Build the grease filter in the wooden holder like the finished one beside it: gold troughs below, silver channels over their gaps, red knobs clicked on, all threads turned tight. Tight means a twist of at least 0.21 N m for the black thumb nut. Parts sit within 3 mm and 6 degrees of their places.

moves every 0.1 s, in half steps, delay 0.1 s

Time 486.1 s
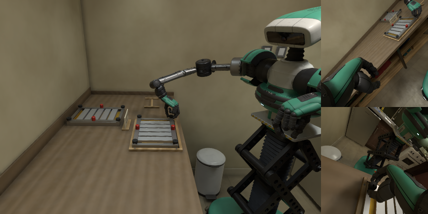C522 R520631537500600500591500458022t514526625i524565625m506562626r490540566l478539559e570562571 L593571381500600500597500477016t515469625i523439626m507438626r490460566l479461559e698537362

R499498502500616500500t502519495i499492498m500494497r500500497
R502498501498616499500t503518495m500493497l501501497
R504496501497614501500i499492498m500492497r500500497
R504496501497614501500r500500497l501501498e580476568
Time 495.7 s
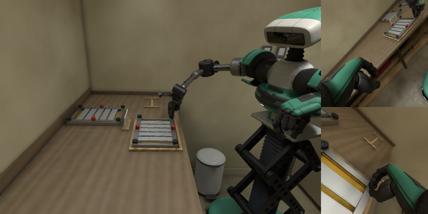C522 R520632537500600500492500600020t514529624i524564625m506563625r489543556l478542551e574565576 L593571381500600500597500477016t515469625i523439626m507438626r490460566l479461559e698537362

hold
R499498502500498500500t502513497i499495499m500492498
R499498502500496500500t501505499i500498500m500497499
R498498499500494500500t500499500i500501500m500501500
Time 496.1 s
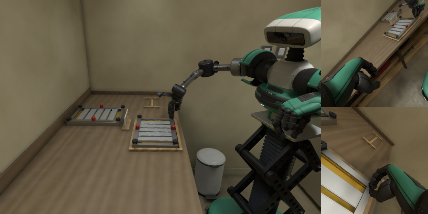C522 R520632538500600500490500600020t514528624i523565625m506563625r489543556l478542551e575565576 L594571381500600500597500477016t515469625i523439626m507438626r490460566l479461559e698537362

R498498499500488500500
R500498500500452500500t500499500i500502500m500502500
R500500500499412502500t500498500i500503500m500502500
R502498501499390502500t500495500i500505500m500506500r500499501l500500501
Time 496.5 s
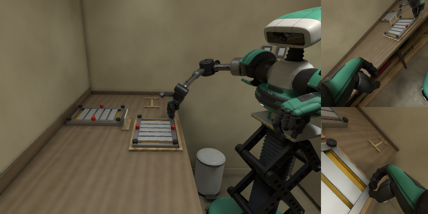C522 R519632537500600500459500591025t514527624i524567625m506566625r489543556l478542551e579563581 L593571381500600500597500477016t515469625i523439626m507438626r490460566l479461559e698537362

R503498499501384503500t501495500m500506500r500498504l501498503
R503498499501384503500t501497500l501497504
R503500499499384502500m501502500r500498506l500498503
R502500501500388500500i500500501m501500500r500500504
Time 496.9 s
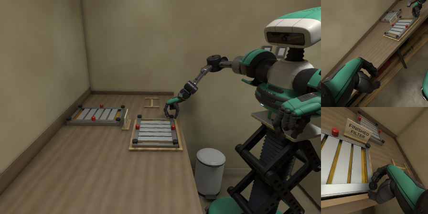C522 R520632537500600501405500532034t514522624i524571625m506572625r490541560l478540555e595558593 L594571381500600500597500477016t515469625i523439626m507438626r490460566l479461559e698537362

R500498500498394499500i500500501r500500503l500500502
R500498500497406501500r500500502
R499498502497418501500r500500502
R499500502499426502500r500500502l501500502
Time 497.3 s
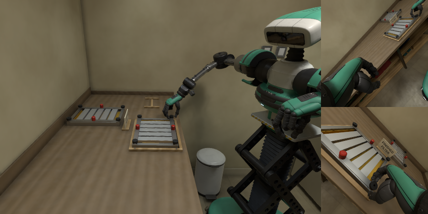C522 R520632537501600501406501465034t514522624i524571626m507571625r490541564l478540556e604555598 L594571381500600500597500477016t515469625i523439626m507438626r490460566l479461559e698537362

R497498501497430501500r500500502
R497498501497430501500
R497500501499430502500l500500502
R500502500500426500500
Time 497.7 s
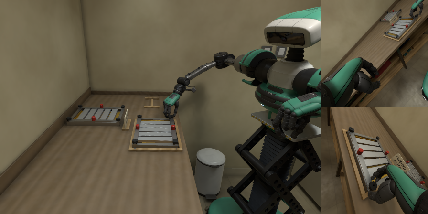C522 R520632538500600500434500425034t514522624i524571626m507571625r490541565l479540558e602555597 L594571381500600500597500477016t515469625i523439626m507438626r490460566l479461559e698537362

R500500500500414500500
R499498497500404500500e439514468
R499500497499394502500
R499498497499388502500
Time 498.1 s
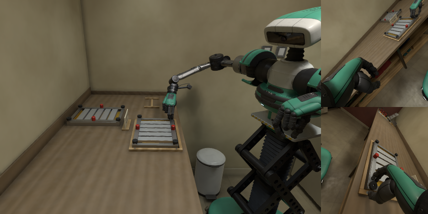C522 R520631537499600500504500400034t514522624i524571626m507571625r490541566l478539560e591558591 L594571381500600500597500477016t515469625i523439626m507438626r490460566l479461559e698537362

R503502499500384500500e417518435
R500500500502384501500
R500500500502384501500
R502502501503384499500
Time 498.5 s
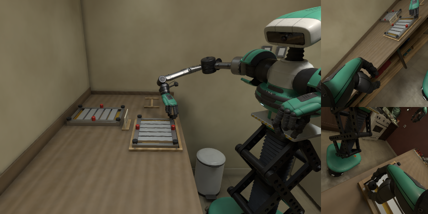C522 R520631537499600499569500428034t514522624i524571626m507571625r490541566l478539560e576562578 L593571381500600500597500477016t515469625i523438626m507438626r490460566l479461559e698537362

R500500500502384501500e446502431
R500500500504384501500
R500500500504384501500
R500500500504392501500e479488468
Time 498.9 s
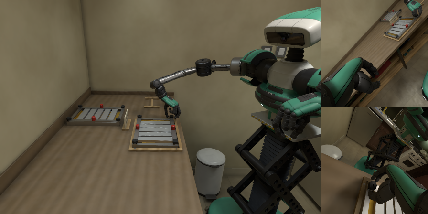C522 R520631537500600499600500501034t514522624i524571626m507571625r490541566l478539560e567562566 L593571381500600500597500477016t515469625i523439626m507438626r490460566l479461559e698537362

R499500502502430501500
R499500502502472501500
hold
hold
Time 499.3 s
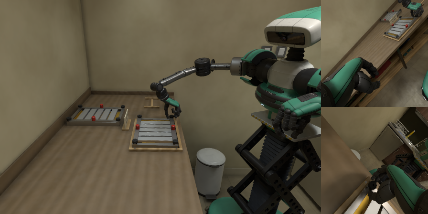C522 R520631537500600499595500531034t514522624i524571626m507571625r490541566l478539560e566561564 L594571381500600500597500477016t515469625i523439626m507438626r490460566l479461559e698537362

hold
hold
R502500501500502500500t501505500i500494500m500495500
R502500501500504500500
R500500500500506500500t500505500i500494500m500495500
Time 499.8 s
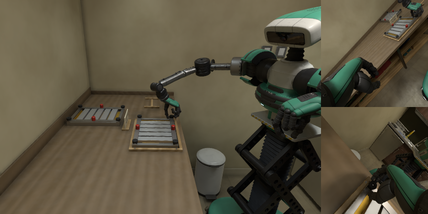C522 R520632537500600500595500530027t515526624i524567626m507568625r490541566l478539560e566561564 L594571381500600500597500477016t515469625i523439626m507438626r490460566l479461559e698537362

R499498502500512500500t500504500i500493500m500495500
R500498500500550500500t500504500i500493500m500495500
R500500500500592500500t500499500i500499499m500495500
R500500500500614500500t501501500i499497499m500499500e523506538
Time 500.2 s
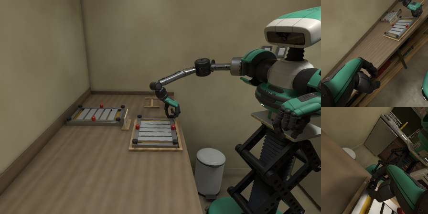C522 R520631537500600500600500496021t514527625i524563627m507563626r490541566l478539560e567562566 L593571381500600500597500477016t515469625i523439626m507438626r490460566l479461559e698537362

R499500502500618500500t502509498i499493498m500497499l501500499
R499498502498618499500t503516496i499490498m499495497r500500497l501500497
R499498502498618499500t503520494i498488496m499492496
R499498502498618499500r500500497e573484578
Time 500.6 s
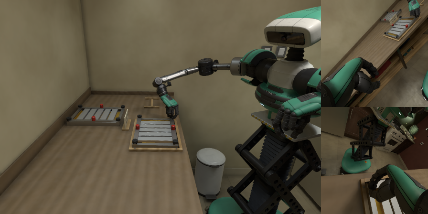C522 R520632537500600501564500423019t513528624i525562626m506562625r490541563l479540557e576562578 L593571381500600500597500477016t515469625i523439626m507438626r490460566l479461559e698537362

R502498501500618500500i498488496r500500497l501500498
R502496501499618502500l501500498
R502496501499616502500t504518495r500500497l500500498
R503496499497606501500r500501497l500500498
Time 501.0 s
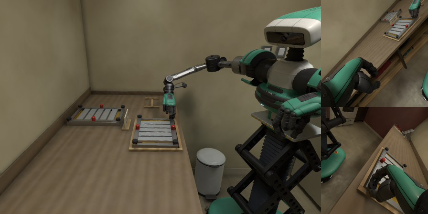C522 R519632538501600501476501403019t513529624i525562626m506562625r490540560l479540555e592558592 L593571381500600500597500477016t515469625i523439626m507438626r490460566l479461559e698537362

R503496499497594501500
R503498499499584502500r500501497l500501498
R505498498499576502500
R505496498499572502500
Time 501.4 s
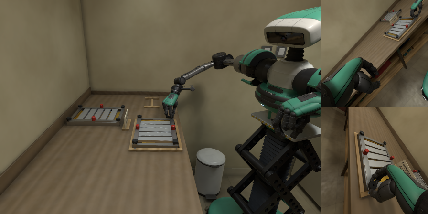C522 R519632538501600500431501428018t513529624i525562626m506562625r490541557l478540553e602555597 L593571381500600500597500477016t515469625i523439626m507438626r490460566l479461559e698537362

R503498497500568500500t506519494r500501499l500501498
R503498497500570500500
R503498497500574500500
R501496496502576501500
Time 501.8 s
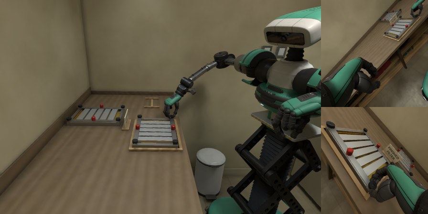C522 R520632538501600499404501471018t513529624i525562626m506562625r490542556l478541551e604555598 L593571381500600500597500477016t515469625i523438626m507438626r490460566l479461559e698537362

R502498494502588501500
R500498494502604501500
R499498496502614501500e423522459
R499498496503618499500
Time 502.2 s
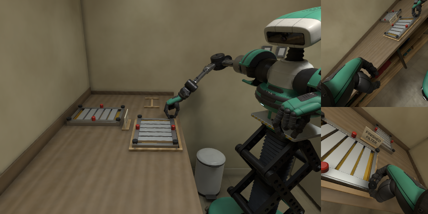C522 R520632538500600499408501540018t513529624i525562626m506562625r490542556l478541551e594558593 L594571381500600500597500477016t515469625i523439626m507438626r490460566l479461559e698537362

R499498496503618499500
R498498495503618499500e417526429
R497498497503618499500
R497498497501618498500
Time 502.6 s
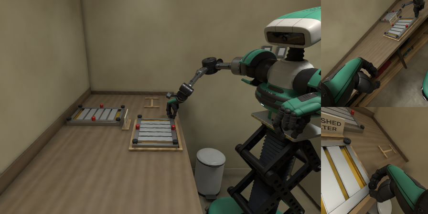C522 R520632538500600499469501595018t513528624i525562626m506562625r490542556l478541551e578563580 L594571381500600500597500477016t515469625i523439626m507438626r490460566l479461559e698537362

R499498497501586498500t507519495i497487496m500493498r499501499
R499498497503540499500
hold
hold
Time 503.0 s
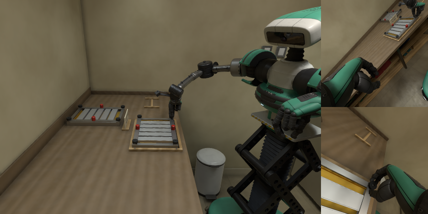C522 R520632538500600500508500600019t514528624i525562626m506562625r489543556l478541551e573566574 L594571381500600500597500477016t515469625i523439626m507438626r490460566l479461559e698537362

R496500499500496500500t505517495i497488496m500494497
R496500499500494500500t502508498i499495498m500497499
R499498497500492500500t499500500i501500500m500501500
R499498497500484500500t500499500i501501500
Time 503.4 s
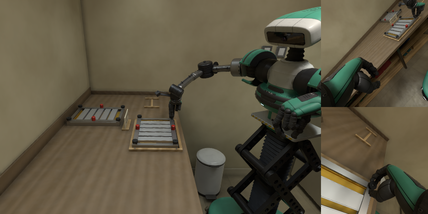C522 R520632538500600500505500600020t514528625i525563626m506562625r489543556l478541551e573566574 L594571381500600500597500477016t515469625i523439626m507438626r490460566l479461559e698537362

R498500499500448500500t500498500i500501500m500502500e517482525
R498500499500408500500t500498500i499502500m500502500
R503498499500386500500t500496500i499503500m500504500
R503498499499382502500t500492499i499508499m500508499r500498504l500499504
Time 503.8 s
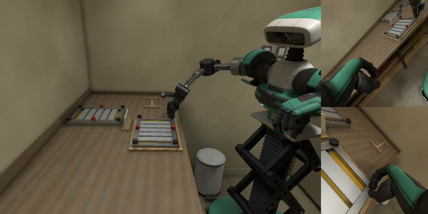C522 R520632537500600500453500588025t515525625i525566626m506566626r489543556l478541551e580562582 L593571381500600500597500477016t515469625i523439626m507438626r490460566l479461559e698537362

R502498501499382502500t500495500i499506499m500508499r500499504l500499503
R500498500501380503500t500499500m500504500r501498507l501498506
R502500501501380503500r500500504l501499503
R502500501499384502500r500500504
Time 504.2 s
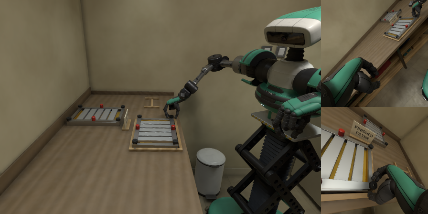C522 R520632537501600501401500512035t515522624i524572625m506572625r490541563l478539556e597557594 L594571381500600500597500477016t515469625i523439626m507438626r490460566l479461559e698537362

R499498502497400501500i500499500r500500502l500500502
R499498502497416501500r500500502
R499500502499426502500r500500502
R497498501500428500500l501500502
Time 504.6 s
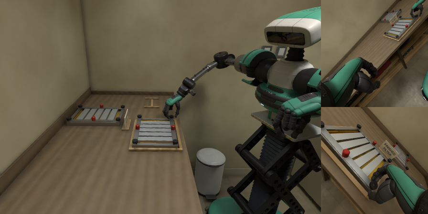C522 R520632537500600501409500459034t515522624i524571625m506572625r490541565l478539558e604555598 L594571381500600500597500477016t515469625i523439626m507438626r490460566l479461559e698537362

R497498501500430500500r500499501
R497500501499430502500r500499501
R499500502499428502500
R500500500500420500500
